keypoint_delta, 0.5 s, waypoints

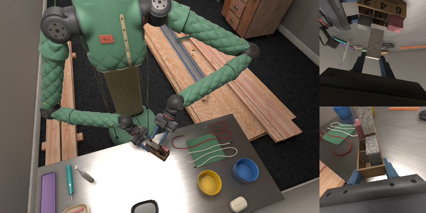R -41 1038 417, 70 53 -48, -56 0 -83, 53. L -3 876 389, -45 63 -63, 82 0 -58, 39. Camera 1063, 1 83 56, 100 -1 0

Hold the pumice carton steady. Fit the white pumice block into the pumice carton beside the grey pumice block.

R500500501497500494501500502 L500529499492500506508500495
